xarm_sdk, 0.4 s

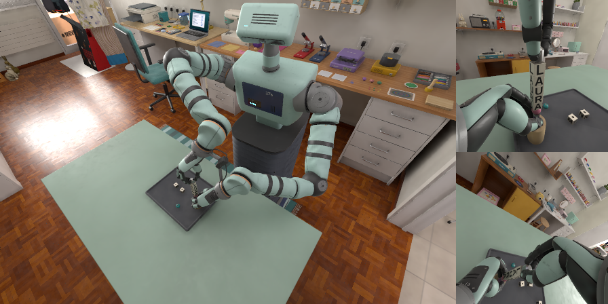R 579 -8 179, 0 0 -100, 79 -62 0, 11, tips 13 28 104, 18 51 106, 4 52 104. L 581 -12 65, -7 -71 -70, -100 9 0, 6, tips 13 -29 104, 18 -47 105, 4 -47 105. Base. Camera 819 332 718, -55 -42 -73, -57 82 -5
right.set_servo_cartesian([578.8, -8.1, 179.5, -179.9, 0.2, 52.0])
right.set_gripper_position(117)
right.move_thumb(12.9, 28.1, 104.2)
right.move_index(18.0, 51.4, 105.5)
right.move_middle(3.8, 52.1, 104.4)
left.set_servo_cartesian([580.9, -12.3, 65.0, 179.7, -45.2, -95.1])
left.set_gripper_position(60)
left.move_thumb(12.6, -28.7, 103.8)
left.move_index(17.6, -46.8, 105.2)
left.move_middle(3.7, -47.3, 105.1)
base.move(0.0, 0.0, 0.0)

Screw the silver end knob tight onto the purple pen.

right.set_servo_cartesian([576.8, -9.3, 178.9, -179.4, 0.1, 100.9])
right.set_gripper_position(232)
right.move_thumb(12.9, 22.1, 104.2)
right.move_index(18.0, 57.4, 105.5)
right.move_middle(3.8, 56.1, 105.0)
left.set_servo_cartesian([580.8, -12.8, 65.0, 179.7, -45.1, -95.0])
left.set_gripper_position(0)
left.move_thumb(13.0, -35.5, 101.9)
left.move_index(17.2, -42.7, 103.8)
left.move_middle(3.3, -43.6, 103.7)
base.move(0.0, 0.2, 0.0)
